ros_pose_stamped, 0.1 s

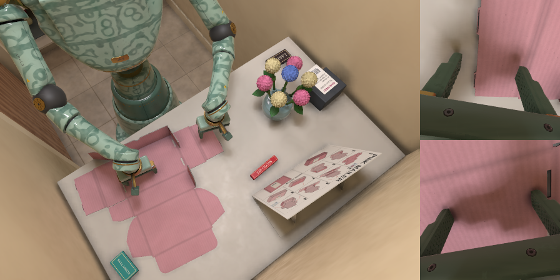R 505 -60 15, 1 0 -100, 13 -99 0, 100. L 427 236 34, 0 -9 -100, 3 -100 9, 70. Base. Camera 859 107 1148, -34 10 -94, 31 95 -1
right_pose: {position: {x: 0.5054, y: -0.0602, z: 0.0148}, orientation: {x: -0.998, y: -0.066, z: -0.003, w: 0.000}}
right_gripper: {position: 0.0999}
left_pose: {position: {x: 0.4265, y: 0.2362, z: 0.0341}, orientation: {x: 0.999, y: 0.013, z: 0.000, w: 0.046}}
left_gripper: {position: 0.0696}
base: {forward: 0.0000, left: 0.0000, turn_left: 0.000}

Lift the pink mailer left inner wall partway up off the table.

right_pose: {position: {x: 0.5052, y: -0.0603, z: 0.0045}, orientation: {x: -0.998, y: -0.066, z: -0.003, w: 0.000}}
right_gripper: {position: 0.1000}
left_pose: {position: {x: 0.4308, y: 0.2298, z: 0.0223}, orientation: {x: 0.999, y: 0.013, z: -0.002, w: 0.042}}
base: {forward: 0.0001, left: 0.0001, turn_left: 0.000}
